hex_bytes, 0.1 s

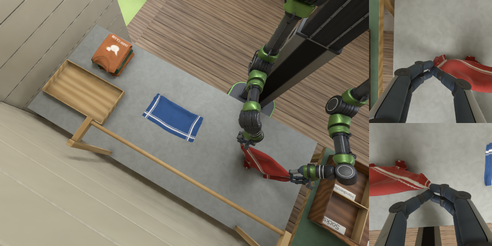R 365 984 148, -6 99 -11, -87 0 49, 0, tips 0 -4 140, 12 6 144, -12 6 144. L 617 997 -44, -20 94 -27, -86 -3 51, 0, tips 0 7 144, 12 -3 145, -12 -2 146. Base. Camera 1157, 5 97 24, 100 -5 0

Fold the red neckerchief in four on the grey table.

84F83E78F809821809FFF80080080080080080080080080084783178B800800800FFF800800800800800800800800800800800800
